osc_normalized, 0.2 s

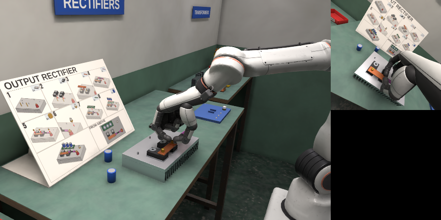R 485 252 74, 0 0 -100, 100 3 0, 0, tips 25 54 154, 30 78 157, 9 61 102, -14 57 91, -30 56 82. Base. Camera 155 951 476, 43 -83 -36, -87 -48 6

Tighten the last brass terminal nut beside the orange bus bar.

[0.001, 0.001, -0.005, 0.002, -0.005, -0.072, 0.99, 0.003, 0.022, -0.015, 0.007, -0.022, -0.016, 0.000, 0.000, -0.017, 0.000, 0.000, -0.016, 0.003, 0.004, -0.014, 0.000, 0.000, 0.000]
